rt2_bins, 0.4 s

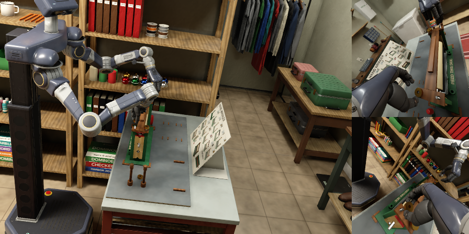R 485 -101 264, 0 0 -100, -35 94 0, 19, tips 15 30 124, 24 63 125, 6 65 125, -10 42 56, -22 41 51. L 540 247 276, 1 2 -100, -65 76 0, 35, tips 15 -21 124, 23 -72 125, 7 -72 125, -10 -40 66, -21 -39 60. Base. Camera 585 -1648 1114, 6 89 -46, 99 1 14

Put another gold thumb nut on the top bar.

0 128 129 122 128 128 128 242 128 128 128 128 128 128 128 128 128 128 128 128 128 128 128 128 128 128 128 128 128 161 128 128 128 128 128 128 128 128 128 128 128 128 128 128 128 128 128 128
